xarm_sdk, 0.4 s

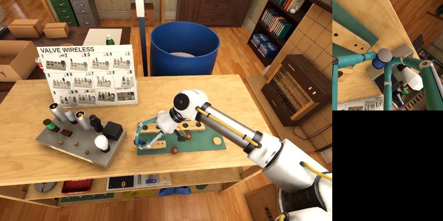R 467 -365 82, 18 67 -72, 6 72 69, 16, tips 0 -32 198, 5 3 198, -4 3 198. Base. Camera 186 -302 674, 50 -33 -80, -50 -87 4
arm.set_servo_cartesian([467.0, -364.6, 82.4, 136.3, 5.1, 170.4])
arm.set_gripper_position(76)
arm.move_thumb(0.0, -31.6, 198.5)
arm.move_index(5.1, 2.9, 198.3)
arm.move_middle(-4.1, 3.0, 198.2)
base.move(0.0, 0.0, 0.0)

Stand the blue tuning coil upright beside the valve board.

arm.set_servo_cartesian([511.7, -395.9, 90.0, 140.4, -24.5, 144.8])
arm.set_gripper_position(86)
arm.move_thumb(0.0, -10.0, 193.0)
arm.move_index(-10.4, -13.7, 189.2)
arm.move_middle(10.9, -13.0, 189.2)
